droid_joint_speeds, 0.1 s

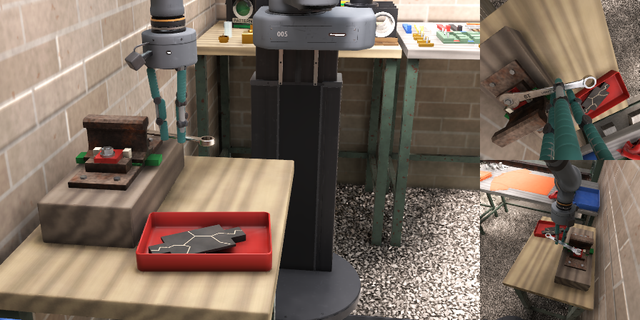R joints -20 59 46 94 -12 47 115, 522 -204 144, 0 1 -100, -21 98 1, 28. Torso joints 803. Base. Camera 1583 81 521, -92 -14 -37, -14 99 -1

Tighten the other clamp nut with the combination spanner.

[-0.05, 0.01, -0.02, 0.05, 0.02, -0.03, -0.02, 1.00, 0.000, 0.000, 0.000, 0.00]
